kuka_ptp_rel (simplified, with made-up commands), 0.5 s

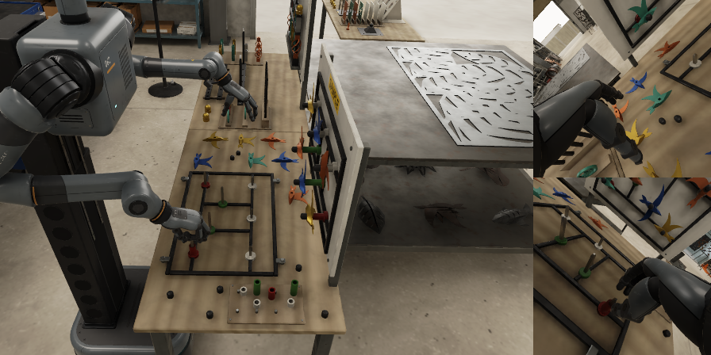R joints -47 18 -24 133 -3 -41 9, 309 -189 82, 6 7 -100, 98 18 8, 26, tips 17 25 123, 25 68 125, 6 68 124, -13 40 66. L joints -28 43 7 125 42 -57 1, 414 402 152, -1 0 -100, -99 16 1, 96, tips 17 13 122, 29 -106 123, 6 -107 125, -18 -107 121. Torso joints 775. Base. Camera 486 -966 913, 3 79 -62, 100 -1 4

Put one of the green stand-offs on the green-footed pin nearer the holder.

R: PTP_REL {A1 19.57, A2 20.86, A3 9.11, A4 -6.53, A5 32.37, A6 -3.46, A7 -9.07}
R: GRIP(26.4)
L: PTP_REL {A1 -0.18, A2 0.01, A3 0.21, A4 -0.05, A5 0.30, A6 0.15, A7 -0.24}
